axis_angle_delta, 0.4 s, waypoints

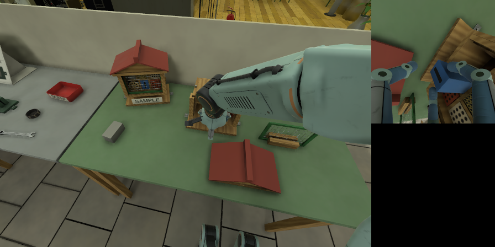R 446 189 110, 35 -7 -93, 94 -2 35, 62, tips 0 -41 147, 33 19 147, -33 19 146. Base. Camera 55 225 600, 61 12 -79, 19 -98 0

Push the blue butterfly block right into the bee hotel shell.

position: -2.8 -0.8 -0.7; rotation: 0.39 -0.61 -0.69 13.9; gripper: 6.2; thumb: 0.0 0.0 0.0; index: 0.0 0.0 0.0; middle: -0.1 0.0 0.0
base: 0.0 0.0 0.0
